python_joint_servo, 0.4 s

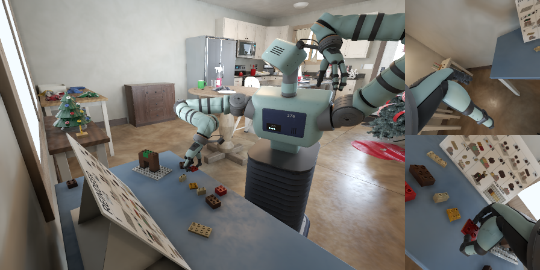R joints 68 78 -52 132 77 -101 116, 517 -244 785, 0 0 -100, 97 -22 0, 17, tips 14 18 91, 14 58 91, 5 38 53. L joints 170 72 -82 123 -122 155 -129, 329 151 1136, 0 0 -100, -82 -57 0, 81, tips 13 10 103, 18 -89 104, 3 -90 105. Torso joints 103. Base. Camera 1060 188 1194, -77 -54 -34, -58 82 0
right.servo_j([1.189, 1.369, -0.908, 2.309, 1.348, -1.760, 2.029])
right.gripper.move(0.017)
right.move_thumb(0.014, 0.018, 0.091)
right.move_index(0.014, 0.058, 0.091)
right.move_middle(0.005, 0.038, 0.053)
left.servo_j([2.969, 1.256, -1.427, 2.153, -2.132, 2.699, -2.249])
left.gripper.move(0.081)
left.move_thumb(0.013, 0.010, 0.103)
left.move_index(0.018, -0.089, 0.104)
left.move_middle(0.003, -0.090, 0.105)
torso.move(0.103)
base.move(0.000, 0.000, 0.000)

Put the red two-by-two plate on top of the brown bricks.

right.servo_j([1.082, 1.647, -0.760, 2.166, 1.426, -1.311, 1.469])
right.gripper.move(0.002)
right.move_thumb(0.015, 0.031, 0.087)
right.move_index(0.017, 0.043, 0.085)
right.move_middle(0.005, 0.038, 0.052)
left.servo_j([2.968, 1.255, -1.428, 2.153, -2.132, 2.698, -2.248])
